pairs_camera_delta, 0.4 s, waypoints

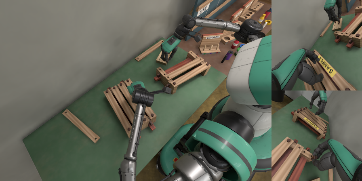R 192 -185 870, 7 50 86, -87 46 -20, 7, tips 15 36 124, 24 58 125, 6 57 125, -10 42 56, -22 41 51. L 24 27 739, 6 47 88, 24 85 -47, 42, tips 15 -18 124, 24 -75 126, 6 -75 125, -10 -40 66, -21 -39 60. Base. Camera 828, -6 -52 -85

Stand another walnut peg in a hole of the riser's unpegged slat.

R: position x=+4 y=+73 z=-13 rotation rx=-1.0 ry=-3.8 rz=-6.3 grip=-7 thumb thumb_x=+2 thumb_y=+9 thumb_z=-3 index index_x=-1 index_y=-6 index_z=-2 middle middle_x=+0 middle_y=-4 middle_z=-2 ring ring_x=-1 ring_y=+1 ring_z=-1 little little_x=+0 little_y=+0 little_z=+0 | L: position x=-35 y=+24 z=-18 rotation rx=+0.3 ry=+0.9 rz=+2.0 grip=+1 thumb thumb_x=+0 thumb_y=+0 thumb_z=+0 index index_x=+0 index_y=+0 index_z=+0 middle middle_x=+0 middle_y=+0 middle_z=+0 ring ring_x=+0 ring_y=+0 ring_z=-1 little little_x=+0 little_y=+0 little_z=+0 | base forward=+0 left=+0 turn_left=+0.0
